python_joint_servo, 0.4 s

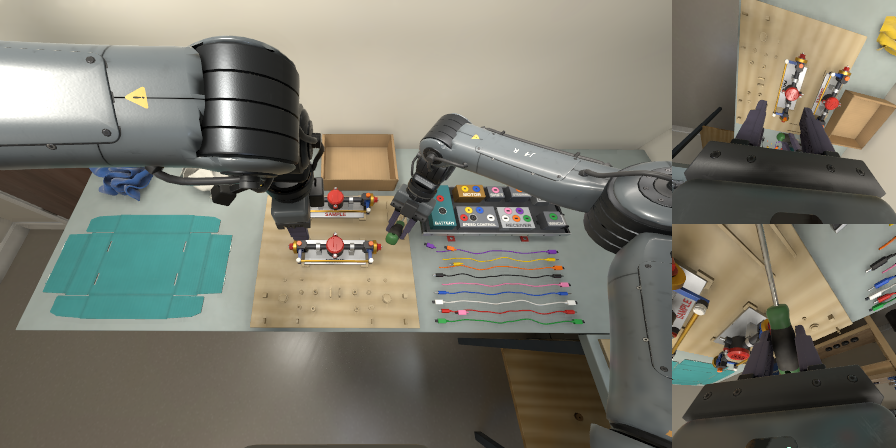R joints 93 28 -115 76 -72 36 -10, 483 -170 132, -39 26 -88, -55 -84 0, 32. L joints 129 20 -111 113 -69 31 95, 410 64 353, 0 0 -100, 100 5 0, 48. Torso joints 674. Base. Head 0 66. Camera 220 0 764, 41 0 -91, 0 -100 0
right.servo_j([1.617, 0.485, -2.010, 1.322, -1.248, 0.622, -0.167])
right.gripper.move(0.032)
left.servo_j([2.259, 0.342, -1.932, 1.976, -1.213, 0.545, 1.664])
left.gripper.move(0.048)
torso.move(0.674)
base.move(0.000, 0.000, 0.000)
head.move(-0.002, 1.152)

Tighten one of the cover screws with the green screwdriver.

right.servo_j([1.518, 0.703, -1.798, 1.463, -1.134, 0.809, 0.229])
right.gripper.move(0.022)
left.servo_j([2.249, 0.226, -1.911, 1.870, -1.202, 0.577, 2.213])
torso.move(0.673)
